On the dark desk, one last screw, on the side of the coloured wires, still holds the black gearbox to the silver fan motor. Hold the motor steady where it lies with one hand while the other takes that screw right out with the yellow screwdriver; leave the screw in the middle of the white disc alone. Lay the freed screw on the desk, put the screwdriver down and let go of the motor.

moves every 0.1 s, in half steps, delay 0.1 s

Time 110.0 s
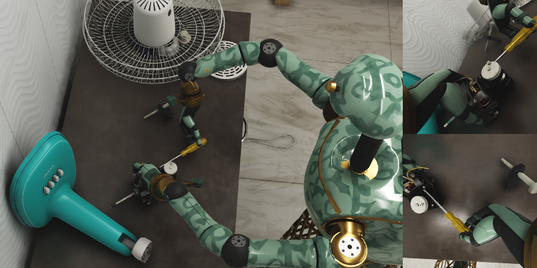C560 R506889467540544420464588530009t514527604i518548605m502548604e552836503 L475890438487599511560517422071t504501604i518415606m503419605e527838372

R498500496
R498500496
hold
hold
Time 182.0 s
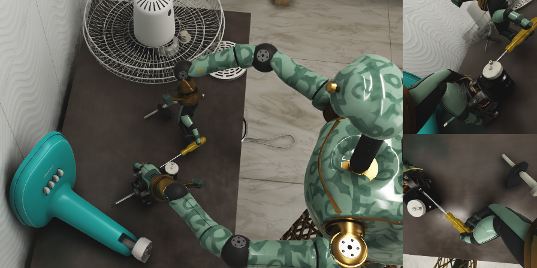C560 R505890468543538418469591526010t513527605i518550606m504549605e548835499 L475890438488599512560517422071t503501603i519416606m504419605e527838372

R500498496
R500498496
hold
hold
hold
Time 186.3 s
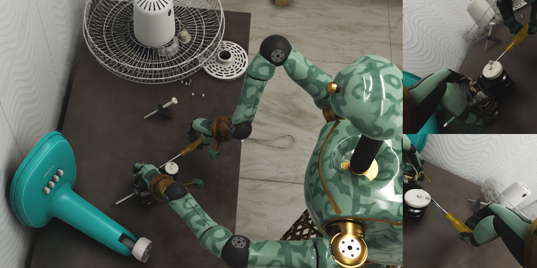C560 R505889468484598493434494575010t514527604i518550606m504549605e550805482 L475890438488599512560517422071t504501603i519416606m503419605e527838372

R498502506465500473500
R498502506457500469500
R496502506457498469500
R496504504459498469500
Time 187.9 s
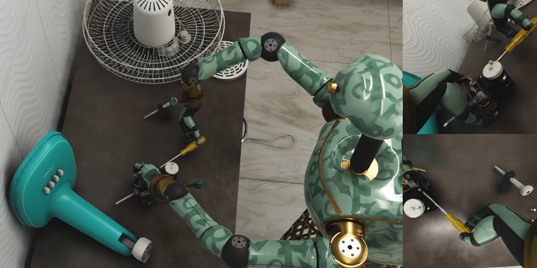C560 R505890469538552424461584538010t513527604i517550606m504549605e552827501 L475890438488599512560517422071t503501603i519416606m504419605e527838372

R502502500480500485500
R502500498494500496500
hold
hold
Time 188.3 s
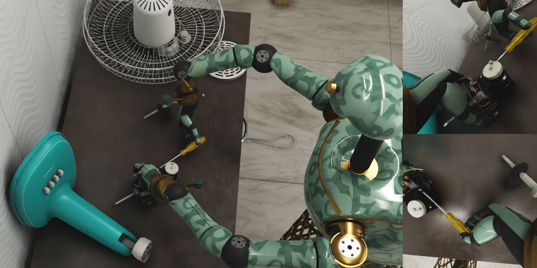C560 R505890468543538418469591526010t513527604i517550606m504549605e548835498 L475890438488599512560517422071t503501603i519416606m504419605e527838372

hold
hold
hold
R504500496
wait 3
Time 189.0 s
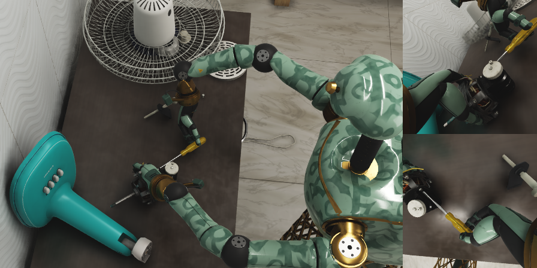C560 R505890468543538418469591527010t513527604i517550606m504549605e548835498 L475890438488599512560517422071t503501603i519416606m504419605e527838372

R498498496
R496498494
R498500494
hold
hold
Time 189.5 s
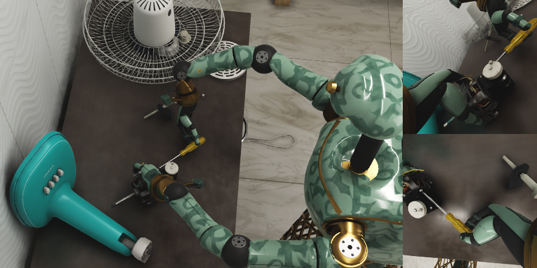C560 R504890468543539418469591527010t512527604i517550606m504549605e547835497 L475890438488599512560517422071t503501603i519416606m504419605e527838372

L506508500
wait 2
R500494494521500517500
R502492494545502533500
R504488492557502544500
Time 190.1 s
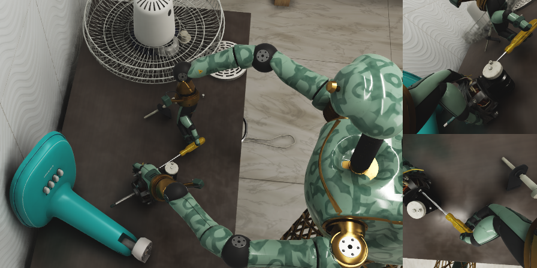C560 R504890468541546421465588533010t512527604i517550606m504549605e549832499 L475890438488599512560517422071t503501603i519416606m504419605e527838372

R504488490564502550500e526418495
R506488488568500552500
R508490486570500554500
R508492486568500552500
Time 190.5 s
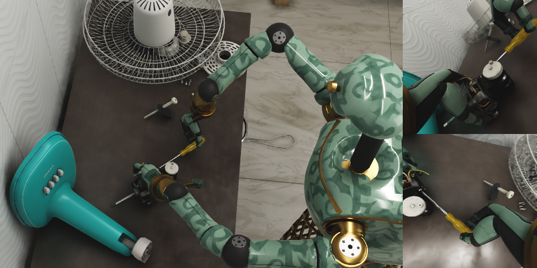C560 R505889468516587453441547566010t512527604i517550606m504549605e554813498 L475890438488599512560517422071t503501603i519416606m504419605e527838372

R508494486560500548500e469470405
R506496492537500533500e478496445
R506498498510498510500e494502488
R502502506480498485500
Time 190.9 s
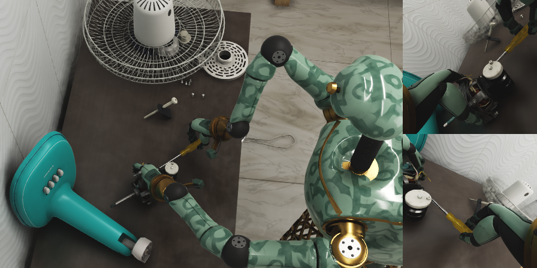C560 R505889467484599493434495575010t512527604i517550606m504549605e550804480 L475890438488599512560517422071t503501603i519416606m504419605e527838372

R498504508459500469500
R496502508451500462500
R496502506449498462500
R496504504451498464500
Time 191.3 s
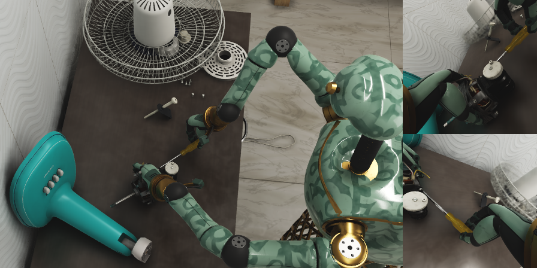C560 R505889468503595469436526573010t513527604i517550606m504549605e554806490 L475890438488599512560517422071t503501603i519416606m504419605e527838372

R498506504453498464500
R500506502457498467500
R500506502459498469500
R500506502461498471500
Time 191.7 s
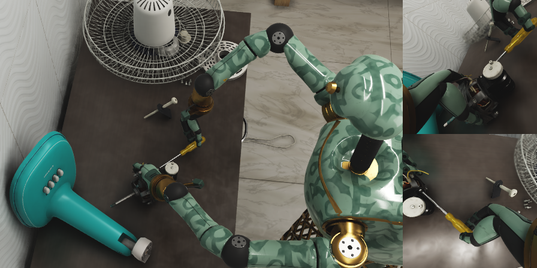C560 R505889468527574438448565556010t513527604i517550606m504549605e554819501 L475890438488599512560517422071t503501603i519416606m504419605e527838372

R500506500465498475500
R500506498467500477500
R500506498471500479500
R498502496482500487500
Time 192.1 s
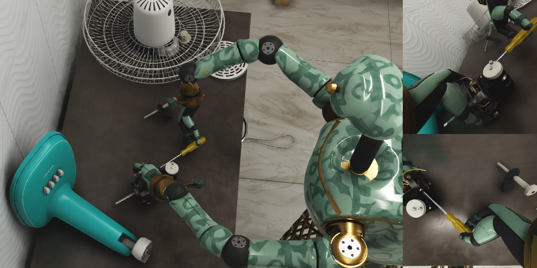C560 R505890468540547421464587533010t513527604i517550606m504549605e550831500 L475890438488599512560517422071t503501603i519416606m504419605e527838372

R496500494500500498500e488518490
R498496496524500515500e512476510
R500492494545502531500
R502490492559502544500t505517494m499494497
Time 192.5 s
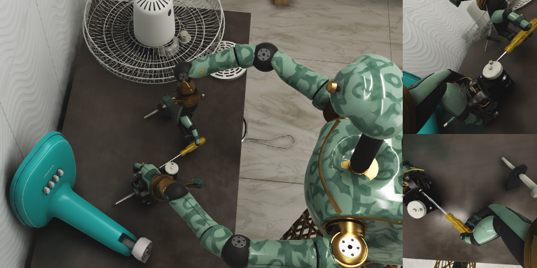C560 R505890468541546421465588533010t512527604i517550606m504549605e549833499 L475890438488599512560517422071t503501603i519416606m504419605e527838372

R504488490564500552500
R506488488568500554500e511410464
R508490486570502554500e494416430
R508492486568500554500m501495498e479436409
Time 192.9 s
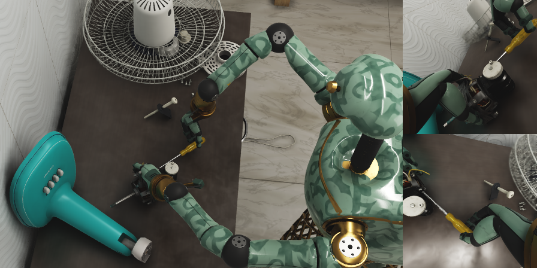C560 R505890468516587453441547566010t512527604i517550606m503549605e554814498 L475890438488599512560517422071t503501603i519416606m504419605e527838372

R508494488562500550500
R506494492537500533500
R506496498508498510500
R504500504480498485500
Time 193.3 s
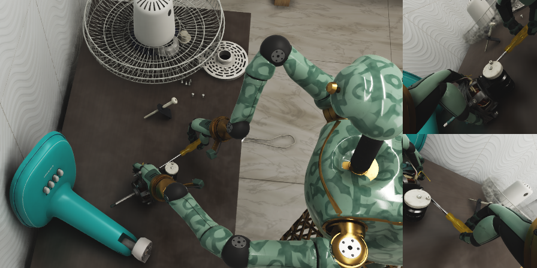C560 R505889468484599494435494576010t513527604i517550606m503549605e550805481 L475890438488599512560517422071t503500603i519416606m504419605e527838372

R500504506459498467500
R496504508449500462500
R494502506449500464500e516544569
R496502504451498464500
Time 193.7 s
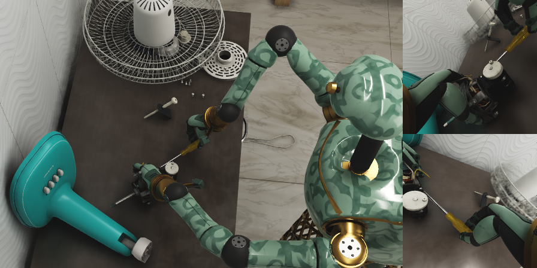C560 R505889468503595469436526573010t513526604i517550606m503549605e554806491 L475890438488599512560517422071t503501603i519416606m504419605e527838372

R498504504453498464500
R498506502457498467500
R500508502459498469500t502517494
R500506500461498471500
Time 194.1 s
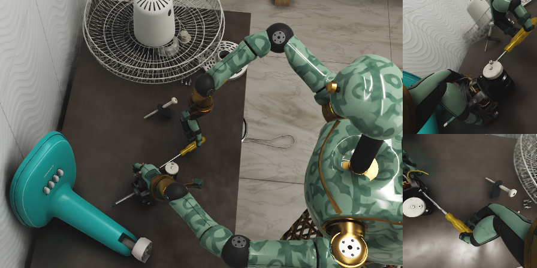C560 R505889468526574438448565556010t513526604i517550606m503549605e554820501 L475890438488599512560517422071t503501603i519416606m504419605e527838372

R500506500463498473500
R500506500467498477500
R500504498471500479500
R498502496482500487500
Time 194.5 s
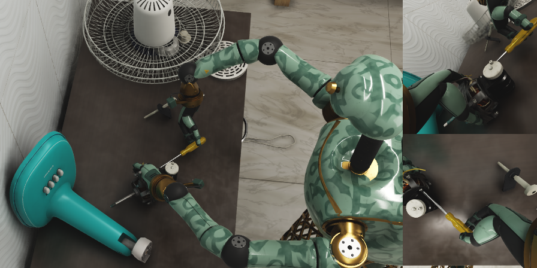C560 R505890468540547421464587533010t513527604i517550606m503549605e550831500 L475890438488599512560517422071t503501603i519416606m504419605e527838372

R496500494500500498500
R498496494524502515500e510478512
R500492494545502531500
R502490492559502546500
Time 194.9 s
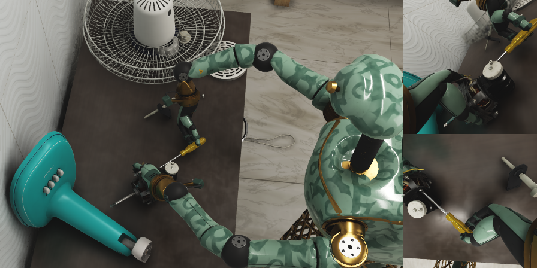C560 R505890468542541419468590529010t512527604i517550606m503549605e549833499 L475890438488599512560517422071t503501603i519416606m504419605e527838372

R504488490564500552500
R504488488568500554500
R506490486570502554500
R508492486568500554500
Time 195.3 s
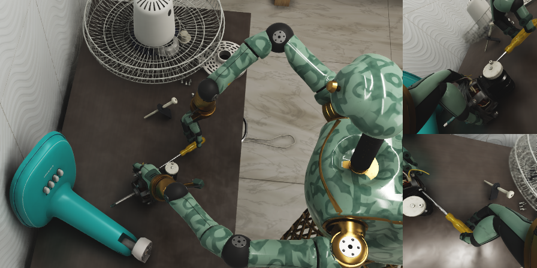C560 R505890468516587453441547566010t512527604i517550606m503550605e554815499 L475890438488599512560517422071t503501603i519416606m504419605e527838372

R508492486562498550500
R508494490537498533500
R506498498508498510500
R502502506480500485500
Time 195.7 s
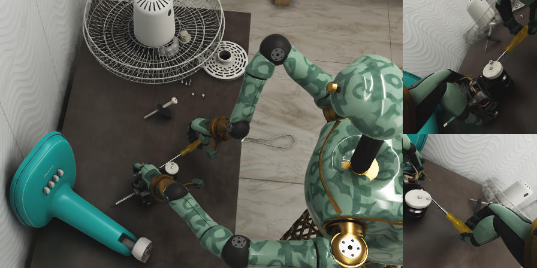C560 R505889467484599494434494575010t512527604i517550606m503550605e550806482 L475890438488599512560517422071t503500603i519416606m504419605e527838372

R500502508459500469500e528508559
R498502506449498462500e526524567
R496502504449498462500
R496502504451498464500
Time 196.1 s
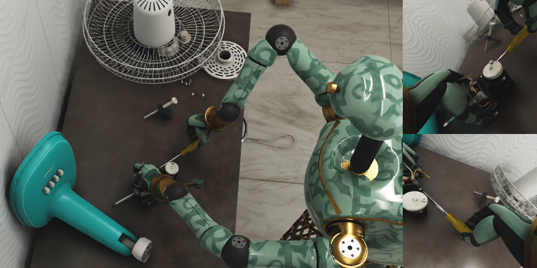C560 R505889468503595469436526573010t513527604i517550606m503550605e554808492 L475890438488599512560517422071t503501603i519416606m504419605e527838372

R498504504453498466500
R498506504457498467500
R498508502459498469500
R500508500461498471500
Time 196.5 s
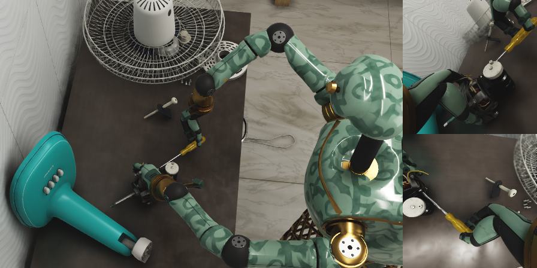C560 R505889468526574438448565556010t513527604i517550606m503550605e554820501 L475890438488599512560517422071t503501603i519416606m504419605e527838372

R500506500465498473500
R500504498467498477500
R500504498471500479500
R498502498482500487500
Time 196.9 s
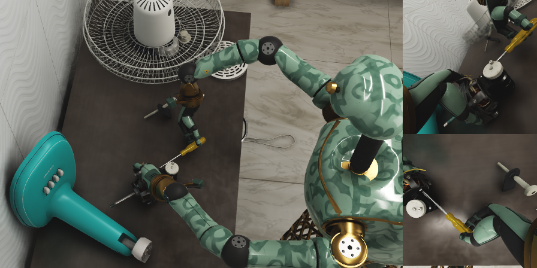C560 R505890468540547421464587533010t513527604i517550606m503549605e550831500 L475890438488599512560517422071t503501603i519416606m504419605e527838372

R496502494
hold
hold
hold
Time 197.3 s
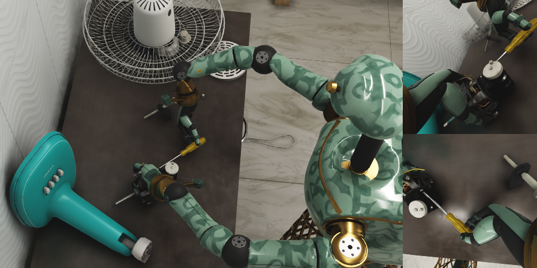C560 R505890468543538418469592526010t512527604i517550606m503549605e547836497 L475890438488599512560517422071t503501603i519416606m504419605e527838372

R498498496
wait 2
R500496496523502517500
R500492494547502534500
R502488492559502544500
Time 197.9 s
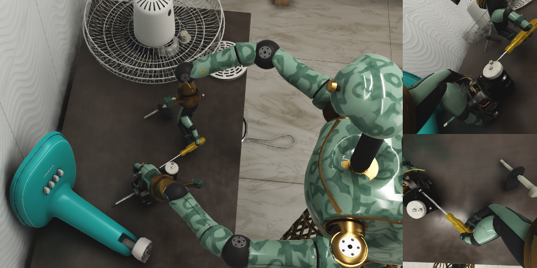C560 R505890468539550423462585537010t512527604i517550606m503550605e549833499 L475890438488599512560517422071t503501603i519416606m504419605e527838372

R502488490564502550500
R504488486568502554500
R506488486568500554500
R508490486566500552500t505517494i500487495
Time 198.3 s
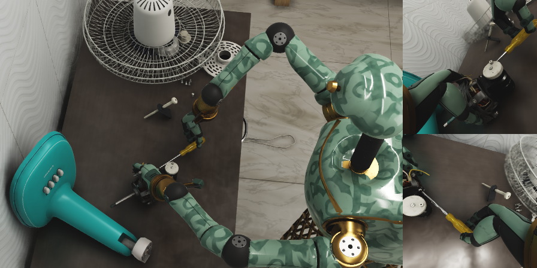C560 R505889468512590459440540569010t512527604i517550606m503550605e554813497 L475890438488599512560517422071t503501603i519416606m503419605e527838372

R508494486562500550500e473466397
R508496490539498535500e478494435
R506498496510498512500e495500484
R502500504482498487500
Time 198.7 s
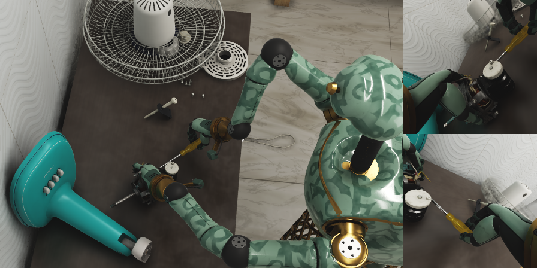C560 R505889468484598494434494575010t513527604i517550606m503549605e550803478 L475890438488599512560517422071t503501603i519416606m503419605e527838372

R500502506461498469500
R498502506451500462500
R494502506449500464500
R496502504449498464500
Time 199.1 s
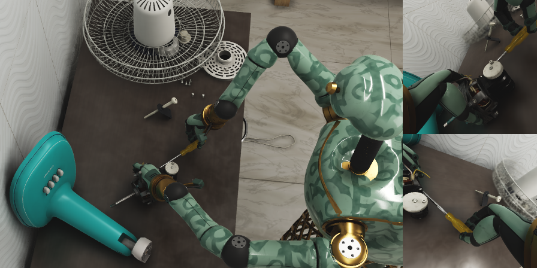C560 R505889468506594466437530572010t513526604i517549606m503549605e554804487 L475890438488599512560517422071t503501603i519416606m504419605e527838372

R498504504453496464500
R498506502457498467500
R498508500459498469500t502517494
R500506500461498471500
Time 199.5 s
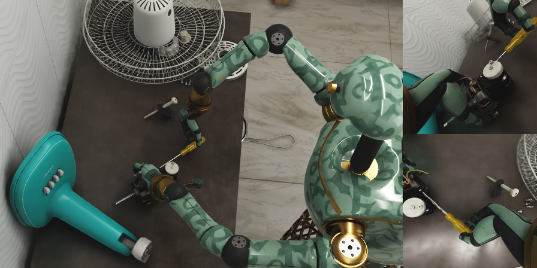C560 R505889468528572436450568554010t513526604i517549606m503549605e554818500 L475890438488599512560517422071t503501603i519416606m504419605e527838372

R500506500463500473500
R500506500467500477500
R500504500471498479500
R498502496480498487500
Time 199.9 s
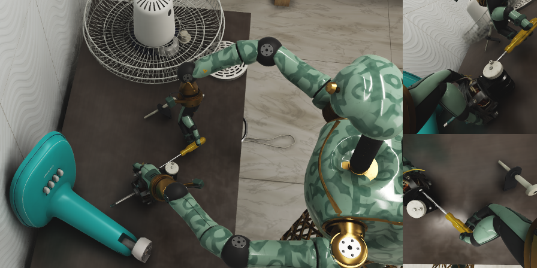C560 R505890468541545420465588532010t513526604i517549606m503549605e550830500 L475890438488599512560517422071t503501603i519416606m504419605e527838372

R496502494496500498500
R498496494522502515500e510480512
R500492494543502529500
R500488492557502544500
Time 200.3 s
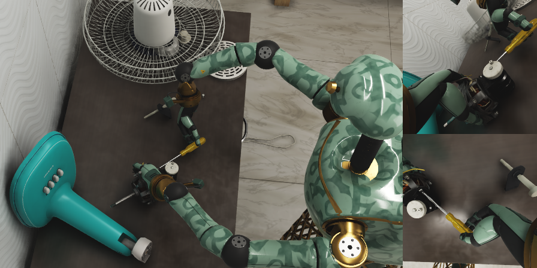C560 R505890468541545421466588532010t512526604i517549606m503549605e549833499 L475890438488599512560517422071t503501603i519416606m503419605e527838372

R502488490564502550500
R504488488568500554500
R506488486570500556500
R508490486568500554500e481428401
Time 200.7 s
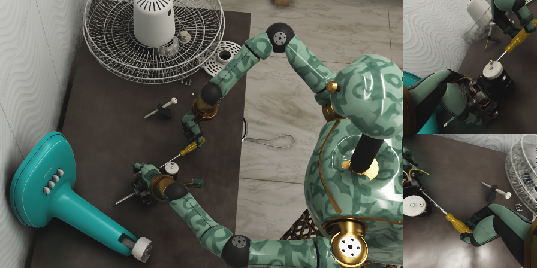C560 R505890468513590458440541569010t512526604i517549606m503549605e554814498 L475890438488599512560517422071t503501603i519416606m503419605e527838372

R508494486562500550500e469466401
R508496490539498535500
R506496496512498512500
R504500504482500487500
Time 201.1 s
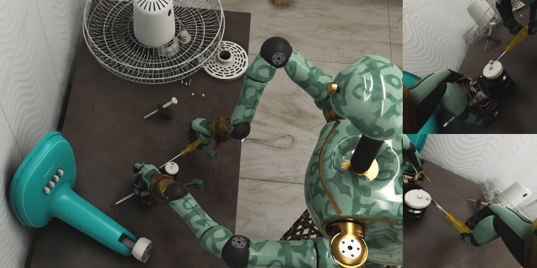C560 R505889468484599494434494575010t512526604i517549606m503549605e550804480 L475890438488599512560517422071t503501603i519416606m504419605e527838372

R500502506461500471500
R496502506451498464500
R494502506449498462500
R496504504449498464500
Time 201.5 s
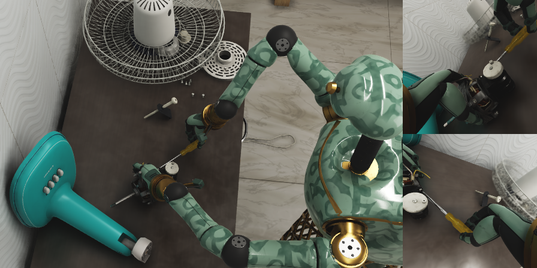C560 R505889468506594466437530572010t513526604i517549606m503549605e554805489 L475890438488599512560517422071t503501603i519416606m504419605e527838372

R498504504451498464500
R498506502457498467500
R500508500459498469500
R500506500461498471500
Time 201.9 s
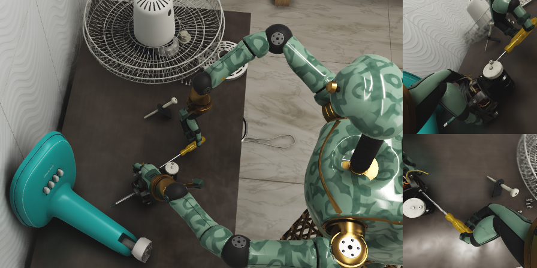C560 R505889468528571436450568554010t512526604i517549606m503549605e554818500 L475890438488599512560517422071t503501603i519416606m504419605e527838372

R500504500463498473500
R500506500467498477500
R500506498471498479500
R498502496482500487500
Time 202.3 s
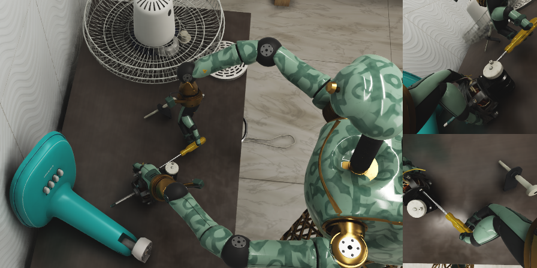C560 R505890468541544420465588531010t513526604i517549606m503549605e550831500 L475890438488599512560517422071t503501603i519416606m504419605e527838372

R496500496496500498500e490520490
R496496494520500515500e510484510
R500492494543502529500
R502488492559502544500
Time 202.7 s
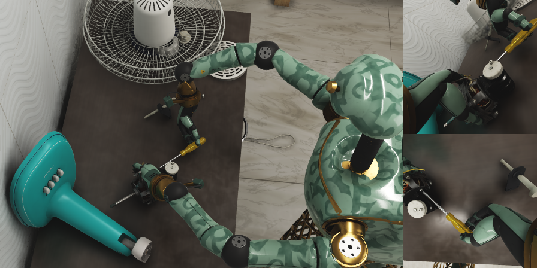C560 R505890468540549423463586536010t512526604i517549606m503549605e549833499 L475890438488599512560517422071t503501603i518416606m503419605e527838372

R502488490564502550500
R504488488568502554500
R506490486570500556500
R508492486568500554500t504517494e481432409
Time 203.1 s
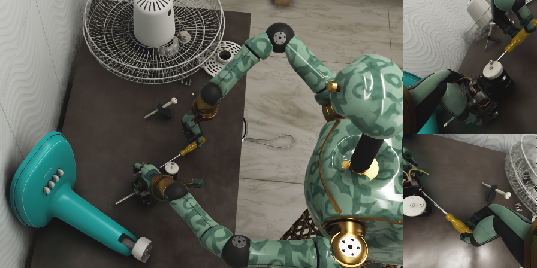C560 R505889468513590458440540569010t512526604i517549606m503549605e554815498 L475890438488599512560517422071t503501603i519416606m503419605e527838372

R508492486562500550500e469466407
R506494490539498535500
R506498496512498514500
R504500502482498487500
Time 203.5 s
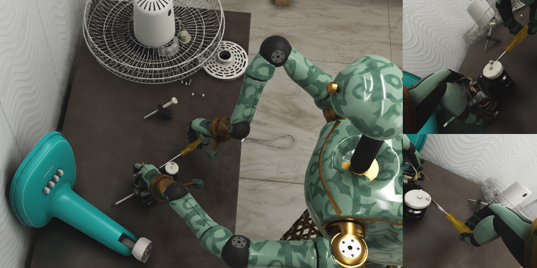C560 R505889468484599494434494575010t513526604i517549606m503549605e550805481 L475890438488599512560517422071t503501603i519416606m503419605e527838372

R500502506461498469500
R496502508451500462500
R494502506449498462500
R496502504449498464500
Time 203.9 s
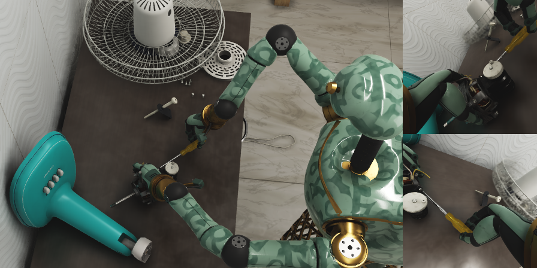C560 R505889468506594466437530572010t513526604i517549606m503549605e554806490 L475890438488599512560517422071t503501603i519416606m504419605e527838372

R498504504453498466500
R498506502457498467500
R500508500459498469500
R500506500461498471500
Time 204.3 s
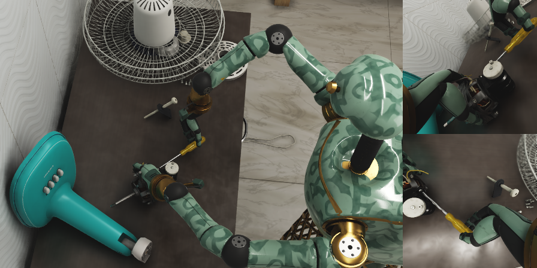C560 R505889468529571436450568554010t513526604i517549606m503549605e554819501 L475890438488599512560517422071t503501603i519416606m504419605e527838372

R500506500463498473500
R500506500467500477500
R500504498471500479500
R498502496480500485500
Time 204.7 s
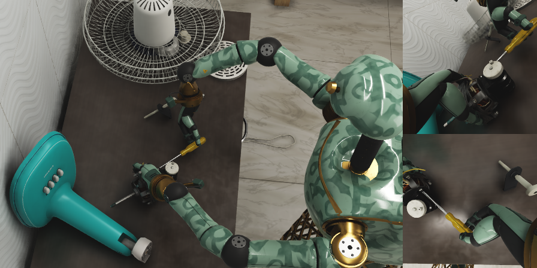C560 R505890468541545420465588532010t513526604i517549606m503549605e550831500 L475890438488599512560517422071t503501603i519416606m504419605e527838372

R496502494e488526486
R496500494
hold
hold
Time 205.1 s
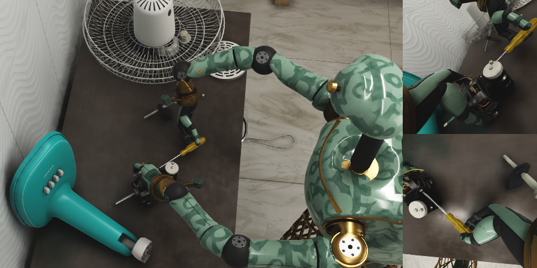C560 R505890468543537418470592526010t512526604i517549606m503549605e547836498 L475890438488599512560517422071t503501603i518416606m503419605e527838372

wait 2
R498496494523500517500
R500492494547502536500
R502488492559502546500
R502486488566502550500
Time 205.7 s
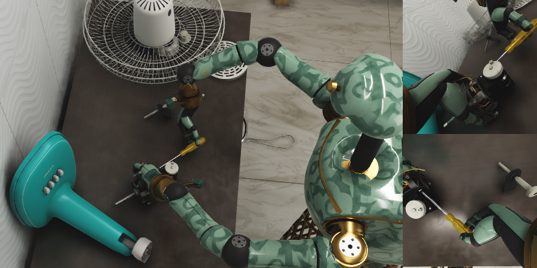C560 R504890468537556426459582541010t512526604i517549606m503549605e551829501 L475890438488599512560517422071t503501603i518416606m503419605e527838372

R504486486570502554500
R506488486570500556500e496416436
R508492486568498554500e481440417
R508494486560498550500
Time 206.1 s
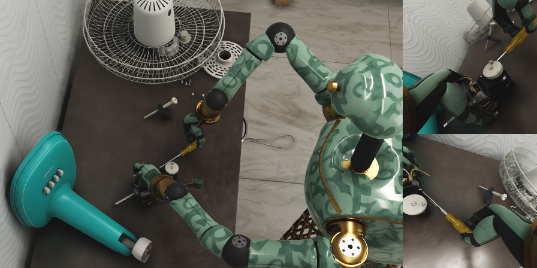C560 R505889468507594466438531572010t512526604i517549606m503549605e554810494 L475890438488599512560517422071t503501603i518416606m503419605e527838372

R506494490535498533500
R506496498508498510500
R502500504480500485500
R498502506459500469500
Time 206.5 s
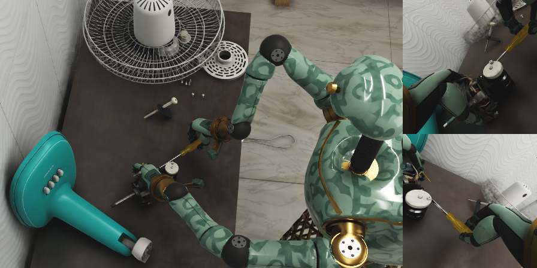C560 R505889468485599493434495575010t513526604i517549606m503549605e550806483 L475890438488599512560517422071t504501603i519416606m503419605e527838372

R498502506451498464500
R496502506449498464500
R496504504449498464500
R498506504453498464500
